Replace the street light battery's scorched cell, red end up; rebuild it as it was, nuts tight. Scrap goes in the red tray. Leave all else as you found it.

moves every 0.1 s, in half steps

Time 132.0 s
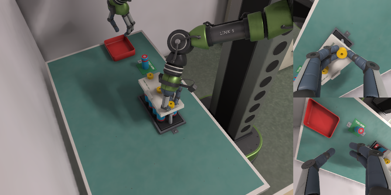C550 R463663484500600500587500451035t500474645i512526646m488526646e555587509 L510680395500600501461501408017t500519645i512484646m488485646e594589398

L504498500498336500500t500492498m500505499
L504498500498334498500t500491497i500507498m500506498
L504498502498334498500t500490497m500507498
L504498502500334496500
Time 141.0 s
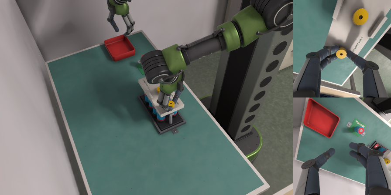C550 R463663484500600500587500451035t500474645i512526646m488526646e555587509 L510680395500600499562501578017t500517645i512484646m488483646e577590399

L500498502502334500500
L500498502502334500500
L500498502502334500500
L500496500500336500500
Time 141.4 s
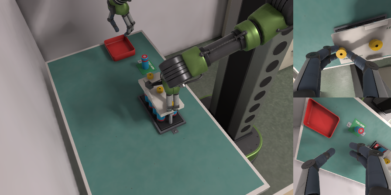C550 R463663484500600500587500451035t500474645i512526646m488526646e555587509 L510680395500600499490501599017t500517645i512484646m488483646e589590402

L502496500500338502500
L502494500500352502500
L502494502500374504500
L500494502500414504500
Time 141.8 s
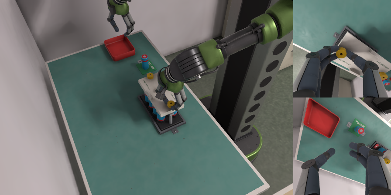C550 R463663484500600500587500451035t500474645i512526646m488526646e555587509 L510679395502600500414501551017t500517645i512483646m488483646e600588405

hold
Li500508497m500506498
hold
hold
